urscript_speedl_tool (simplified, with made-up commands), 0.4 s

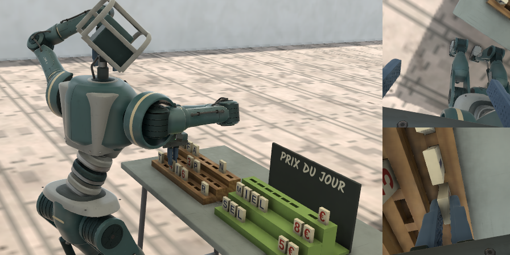R -43 782 1971, 0 100 0, -86 0 -51, 11. L -327 412 2051, 0 100 1, 75 0 -66, 110. Base. Camera 846, 1 31 95, 100 -4 0

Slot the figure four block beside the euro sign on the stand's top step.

right: speedl(in_tool([0.000, -0.003, -0.110, 0.00, 0.00, 0.00]), a=5)
right: rq_move(255)
left: speedl(in_tool([0.000, 0.000, 0.000, 0.00, 0.00, 0.00]), a=5)
left: rq_move(0)
set_base([0.000, 0.000, 0.000])
